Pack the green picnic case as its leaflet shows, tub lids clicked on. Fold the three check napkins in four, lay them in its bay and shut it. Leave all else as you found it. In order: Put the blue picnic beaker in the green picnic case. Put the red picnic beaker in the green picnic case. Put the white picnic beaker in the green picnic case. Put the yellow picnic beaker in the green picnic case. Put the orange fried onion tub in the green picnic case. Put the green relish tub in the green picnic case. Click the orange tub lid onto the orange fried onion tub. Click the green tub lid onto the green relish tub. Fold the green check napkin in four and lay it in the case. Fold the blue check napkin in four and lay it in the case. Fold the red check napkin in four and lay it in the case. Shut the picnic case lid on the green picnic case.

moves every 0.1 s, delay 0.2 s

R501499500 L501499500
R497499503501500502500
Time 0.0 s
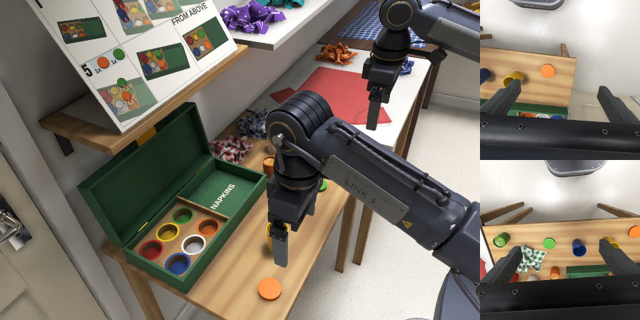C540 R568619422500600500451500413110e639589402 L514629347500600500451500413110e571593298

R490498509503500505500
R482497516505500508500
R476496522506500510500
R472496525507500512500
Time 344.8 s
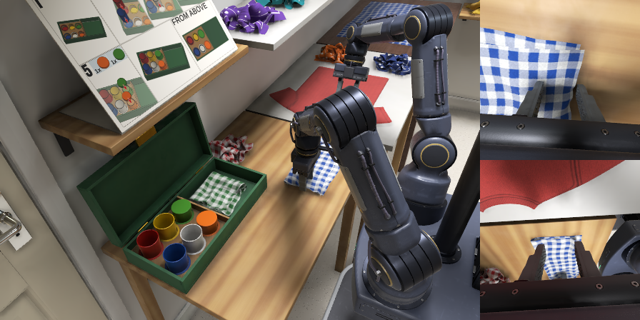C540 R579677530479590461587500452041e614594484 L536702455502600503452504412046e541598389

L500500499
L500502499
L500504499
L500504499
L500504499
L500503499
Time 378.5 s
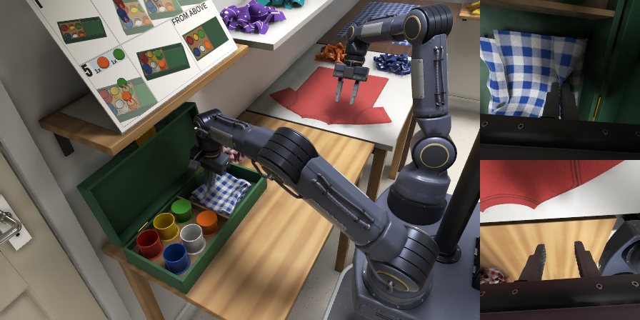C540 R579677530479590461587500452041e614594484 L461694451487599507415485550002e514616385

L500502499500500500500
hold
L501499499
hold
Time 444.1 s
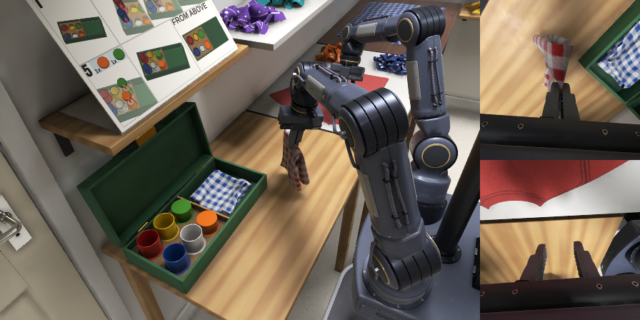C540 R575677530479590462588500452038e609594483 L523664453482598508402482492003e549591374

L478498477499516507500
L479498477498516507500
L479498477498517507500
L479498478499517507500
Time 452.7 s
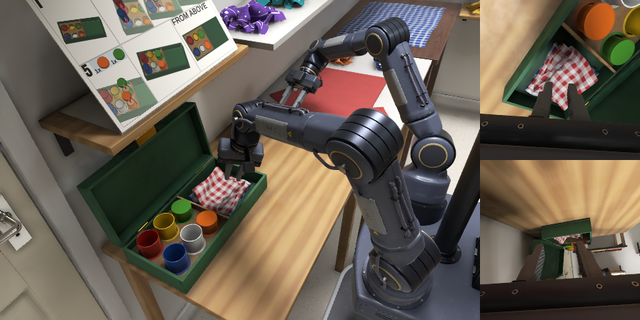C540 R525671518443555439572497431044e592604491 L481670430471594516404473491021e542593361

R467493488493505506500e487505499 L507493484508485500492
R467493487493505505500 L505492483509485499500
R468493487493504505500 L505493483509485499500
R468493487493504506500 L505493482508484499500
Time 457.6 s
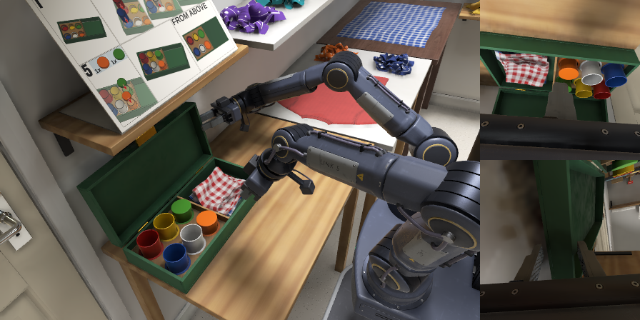C540 R453662485418507443555483419048e563623484 L490659402453584526451500413000e567594328

R496500496
R496500496
R496500497501500500500
R497499498
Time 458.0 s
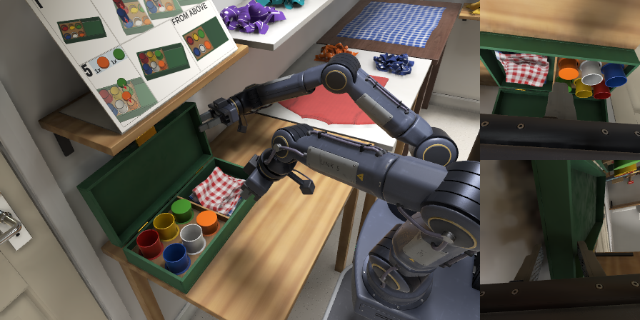C540 R451662483418507443555483418048e561624483 L490659402453584526451500413000e567594328

hold
R501499499
hold
hold
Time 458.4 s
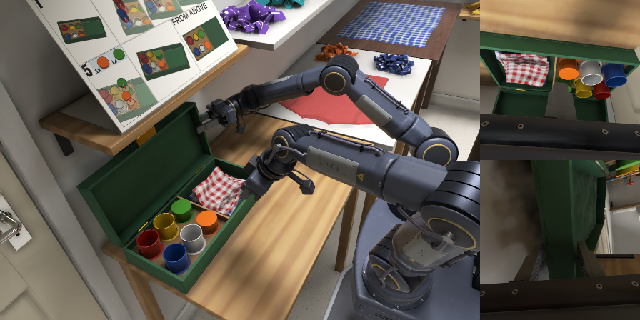C540 R449662482418508443555484418048e561624483 L490659402453584526451500413000e567594328

R502499500500500501500
R504498499501499502500
R505496497502498504500
R506495496502498505500
R506496497502498505500
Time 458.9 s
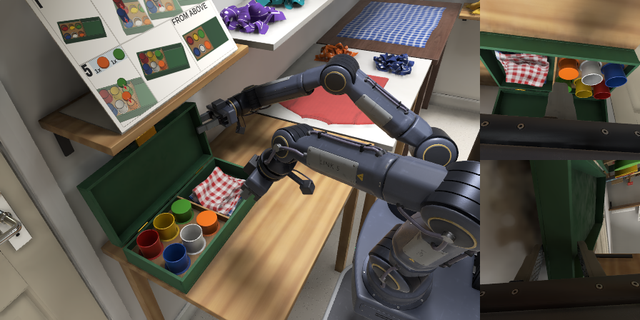C540 R450661482419507442556486419048e561624483 L490659402453584526451500413000e567594328

R507495496502497505500
R507496496503497505500
R506496496503497504500
R506496497503497504500
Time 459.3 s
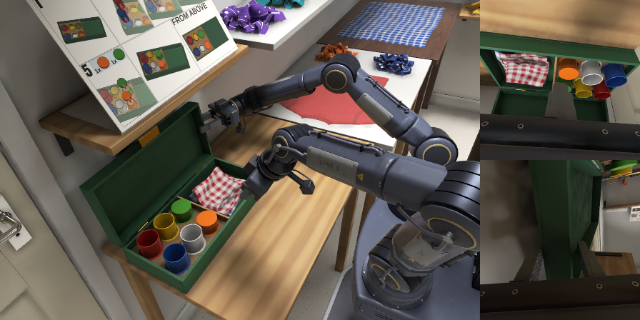C540 R452660481420503440560492420049e562624484 L490659403453584526451500413000e567594328

R506496497503497504500
R507496496502497504500
R507496496502497504500
R506496496503496505500
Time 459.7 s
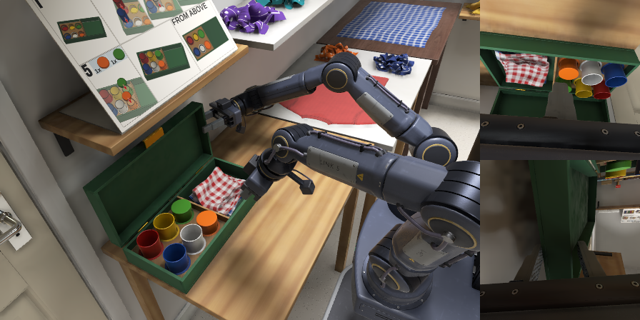C540 R455659479423500436564499423048e562623485 L490659402453584526451500413000e567594328

R506496497503496505500
R506496497503497504500
R507496496503497504500
R507496496503496504500
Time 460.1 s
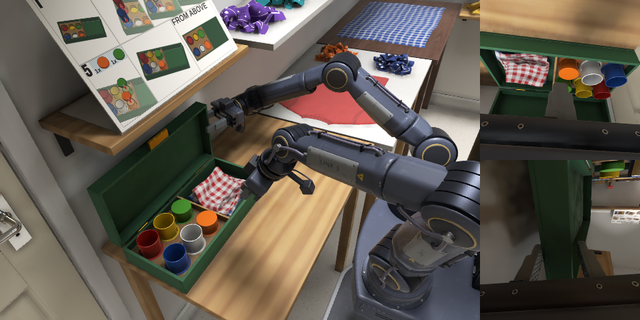C540 R457658478426498433567506426048e563624486 L490659402453584526451500413000e567594328

R507496496503496504500
R506497497503497504500
R507497496503497504500
R507498496503496504500
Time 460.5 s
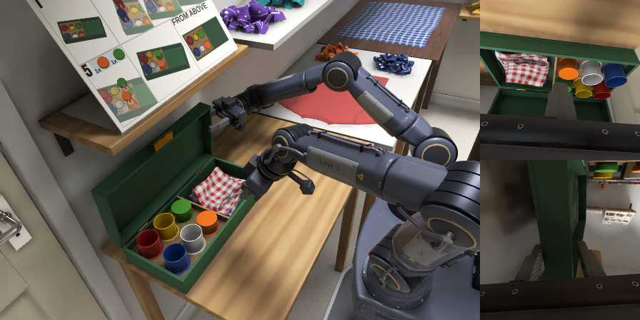C540 R459656477430496429570513430048e563624486 L490659402453584526451500413000e567594328

R507497496503496504500
R507498497504496504500
R507498497504496503500e498501498
R507498496504496503500
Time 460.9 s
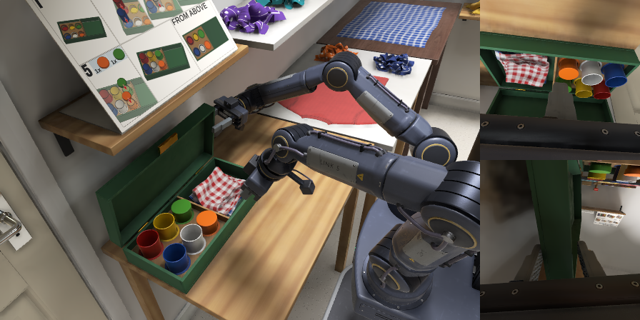C540 R461656476434496425573519434048e563624487 L490659402453584526451500413000e567594328

R507498495503497504500
R507498496503497504500
R507498497503496504500
R507498497504496504500
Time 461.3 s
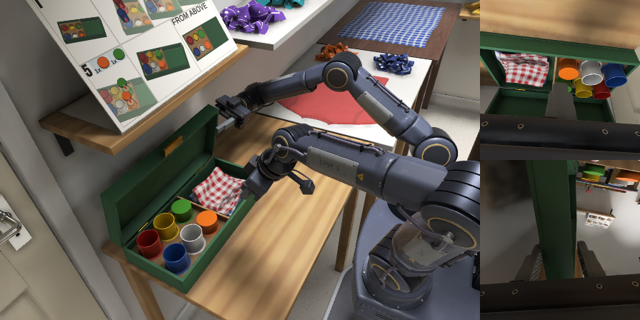C540 R464655474438496422575526439048e563624486 L490659402453584526451500413000e567594328

R506498497503497503500
R505498497502498502500
R503498498501498502500
R502499499501499501500
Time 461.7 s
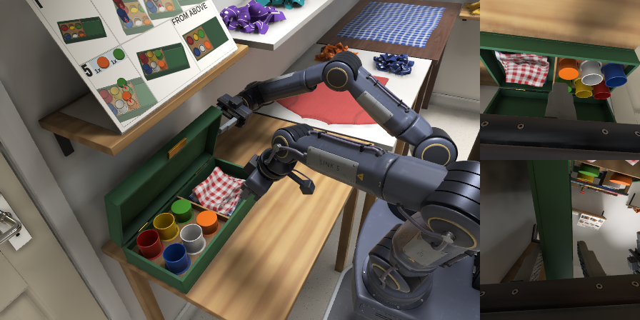C540 R466655473442497419576532444048e563624487 L490659402453584526451500413000e567594328

hold
hold
hold
L498502505500500500510
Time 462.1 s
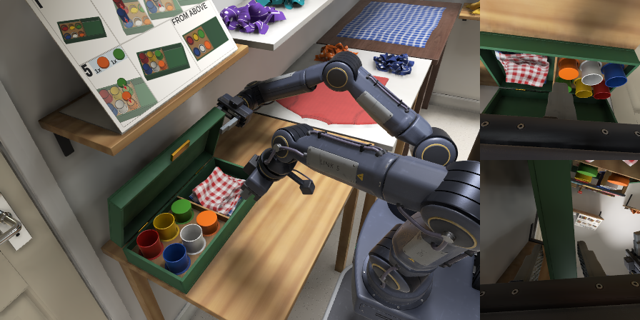C540 R467655473443497418576534445048e563624487 L490659402453584526451500413000e567594328

L495506511500500500513
L492510517
L490511520500500500521
L489512522
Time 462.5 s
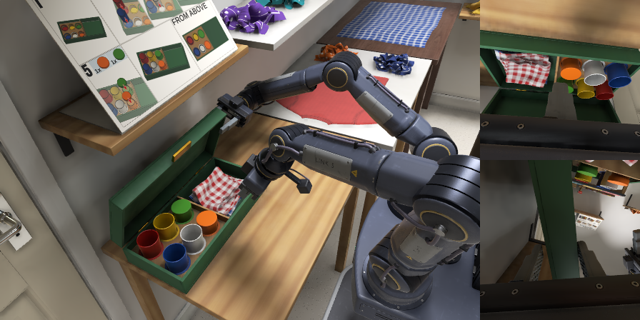C540 R467655473443497418576534445048e563624487 L488661405453584526451500413000e565593330

L488513522501501501522
L489513522501501501500
L489513522500500500508
L489513523500500500500
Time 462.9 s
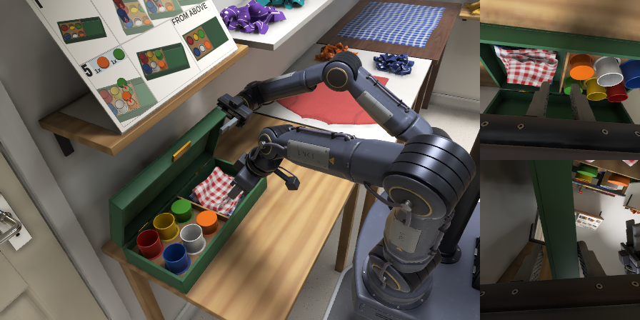C540 R467655473442497418576534445048e563624487 L483666414453584527451500413030e558591340

L489513523500501500508
L489513522
L489513522500501501508
L488512521
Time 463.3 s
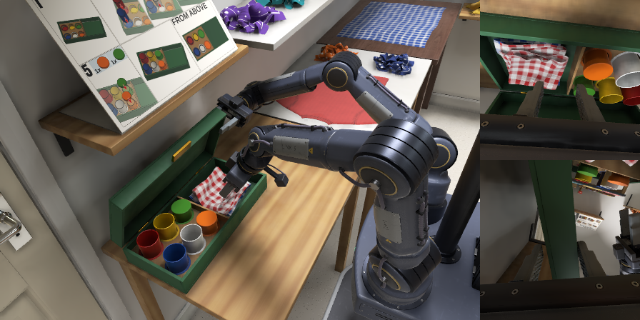C540 R467655473442497418576534445048e563624487 L478672424453584527450500413046e550591350

L488513521
L485513520501500500500
L484513518
L484513517
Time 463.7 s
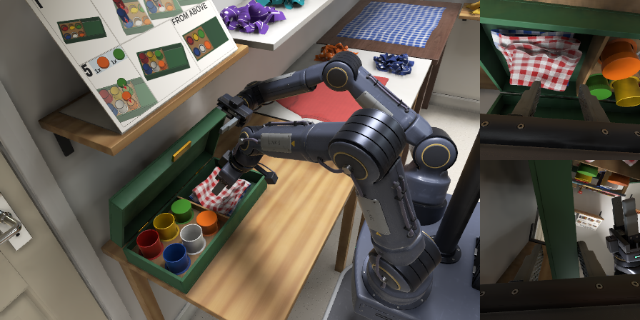C540 R467655473442497418576534445048e563624487 L472678433453584527450500414054e543592360

L484513518
L483514518
L483514517
L484517514
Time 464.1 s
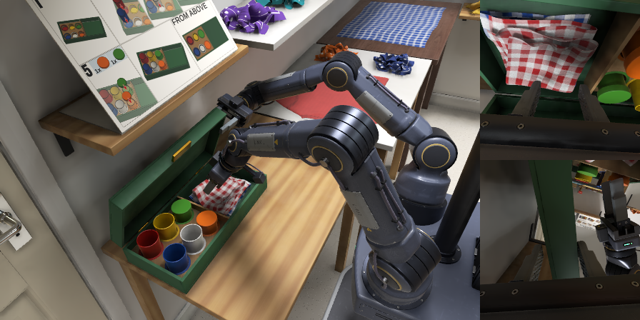C540 R467655473442497418576534445048e563624487 L463684441453584527450500414054e534597371

L486519512
L489520509
L492518506
L495514503
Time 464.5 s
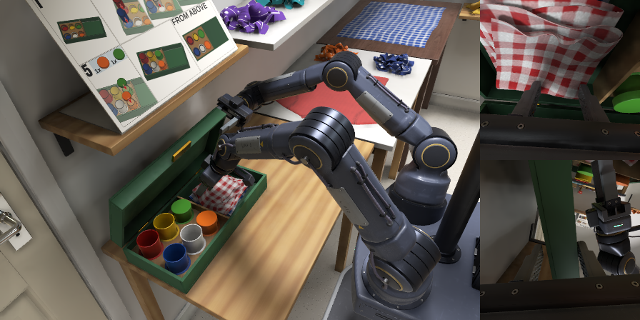C540 R467655473442497418576534445048e563624487 L457692446453584528450500414054e528602379

L496510502
hold
hold
L501499499
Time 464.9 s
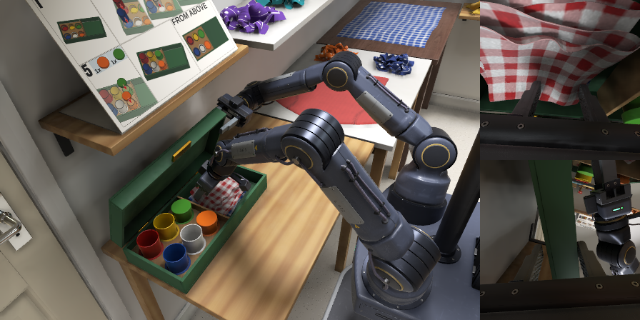C540 R467655473442497418576534445048e563624487 L455697447453584528450500414054e526604381

hold
hold
L502496499
L504493498
L506488497
